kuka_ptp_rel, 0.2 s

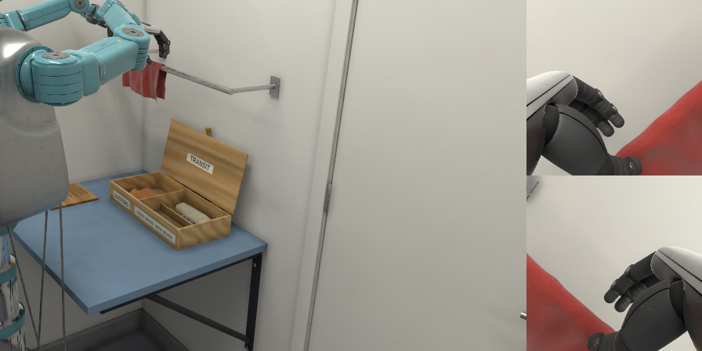R joints 96 -7 -76 51 30 -84 70, 657 6 1351, 35 -10 -93, 90 -25 36, 37, tips 15 21 124, 21 73 126, 4 73 125. L joints 90 24 -62 51 70 -52 1, 718 185 1352, 33 -13 -93, -87 35 -36, 37, tips 15 -21 124, 21 -73 125, 4 -73 125. Torso joints 505. Base. Camera -800 -1154 1675, 83 42 -36, 48 -87 9

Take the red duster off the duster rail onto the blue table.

R: PTP_REL {A1 1.44, A2 -0.20, A3 -3.07, A4 -1.63, A5 3.60, A6 1.50, A7 0.54}
R: GRIP(37.6)
L: PTP_REL {A1 0.87, A2 -0.86, A3 -1.78, A4 -2.09, A5 1.57, A6 0.70, A7 -0.88}
L: GRIP(37.7)
SET_torso({t1 -2.0})
